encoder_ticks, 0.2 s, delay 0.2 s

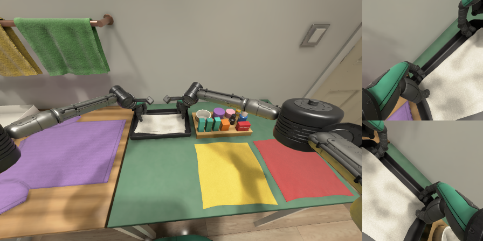R joints 85 20 -93 62 57 -49 45, 680 -62 810, -1 0 -100, 98 18 -1, 29, tips 15 25 124, 24 69 126, 6 69 126, -10 40 66, -21 39 60. L joints 84 31 -92 67 59 -46 39, 679 146 807, -1 1 -100, -99 17 1, 30, tips 15 -25 125, 23 -70 125, 6 -69 125, -10 -40 66, -22 -39 60. Torso joints 228. Base. Head -5 36. Camera 149 -8 1282, 71 -7 -70, -9 -100 1
3014,2277,994,2756,2695,1495,2555,29,15,25,124,24,69,126,6,69,126,-10,40,66,-21,39,60,3007,2400,1003,2813,2721,1519,2490,30,15,-25,125,23,-70,125,6,-69,125,-10,-40,66,-22,-39,60,228,0,0,2048,1991,2458

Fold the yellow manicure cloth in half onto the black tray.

3018,2280,997,2763,2696,1489,2555,31,15,24,124,24,70,126,6,70,126,-10,40,66,-21,39,59,3011,2402,1005,2817,2724,1514,2488,31,15,-24,125,23,-70,125,6,-70,125,-10,-40,66,-21,-40,59,228,0,0,2048,1991,2457
